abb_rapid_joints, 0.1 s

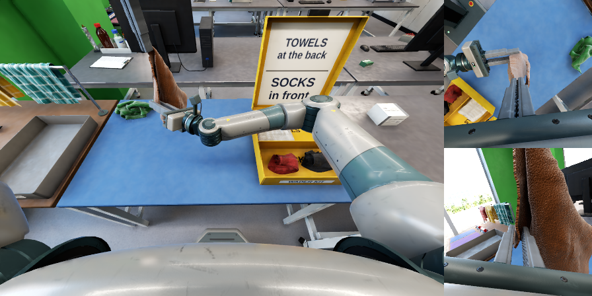R joints 75 12 -97 114 -18 -49 -62, 583 249 296, 57 82 -3, 74 -53 -42, 16. L joints 119 35 -93 85 -67 105 -162, 620 222 472, 0 0 -100, 57 82 0, 3. Torso joints 737. Base. Head 0 54. Camera 129 1 651, 58 0 -82, 0 -100 0
T_ROB_R: MoveAbsJ [74.9,12.0,-97.4,114.3,-18.3,-48.6,-62.4], vmax, fine, tool0;
T_ROB_R: g_MoveTo 16.4;
T_ROB_L: MoveAbsJ [119.4,34.7,-93.3,84.7,-66.9,105.3,-162.5], vmax, fine, tool0;
T_ROB_L: g_MoveTo 2.9;
Set_torso [736.7];
Set_base [0.0,0.0,0.0];
Set_head [0.0,54.4];

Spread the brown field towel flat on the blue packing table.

T_ROB_R: MoveAbsJ [74.7,12.2,-97.3,113.7,-18.5,-47.8,-62.2], vmax, fine, tool0;
T_ROB_R: g_MoveTo 9.4;
T_ROB_L: MoveAbsJ [119.4,34.8,-93.3,84.7,-66.9,105.3,-162.6], vmax, fine, tool0;
T_ROB_L: g_MoveTo 1.3;
Set_base [0.0,0.2,0.0];
